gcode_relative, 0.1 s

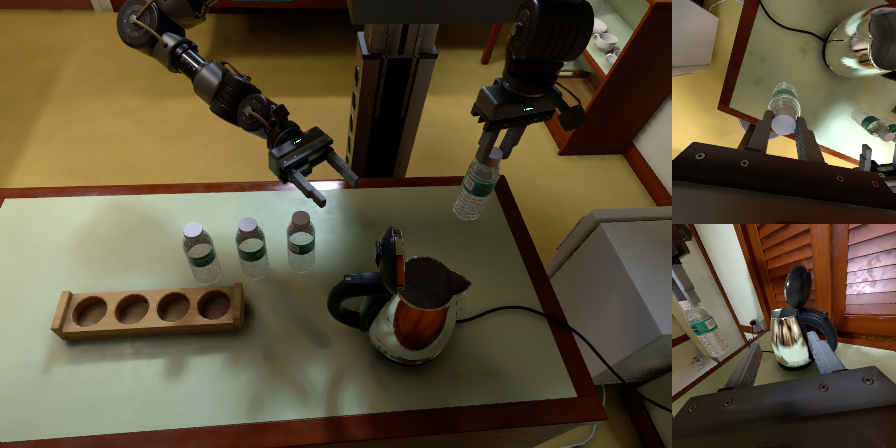R 508 -245 1009, 81 58 -9, 59 -81 0, 64. L 512 8 1086, 0 1 -100, 20 -98 -1, 31. Camera 998 -328 1568, -59 11 -80, 10 99 5

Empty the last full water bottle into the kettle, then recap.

T1 G91 G1 X-0.1 Y16.2 Z1.7 A0.0 B0.0 C3.9 S64.5
T2 G91 G1 X0.4 Y-0.7 Z0.6 A0.1 B0.1 C-0.3 S0.0
